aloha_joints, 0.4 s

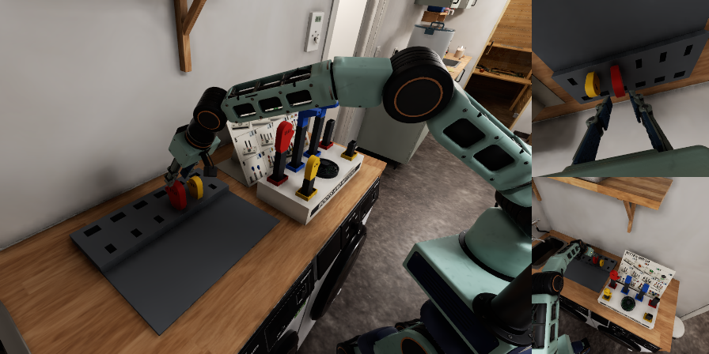R joints -67 54 -11 59 -8 38 31, 461 653 156, 43 31 -85, -59 81 -1, 40. Torso joints 424. Base. Camera -175 634 604, 76 -29 -58, -29 -95 9
[-1.166, 0.946, -0.196, 1.037, -0.139, 0.666, 0.548, 0.29, 0.424, 0.000, 0.000, 0.000]

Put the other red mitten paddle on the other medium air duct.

[-1.150, 1.012, -0.187, 1.018, -0.136, 0.610, 0.545, 0.29, 0.424, 0.000, 0.000, 0.000]
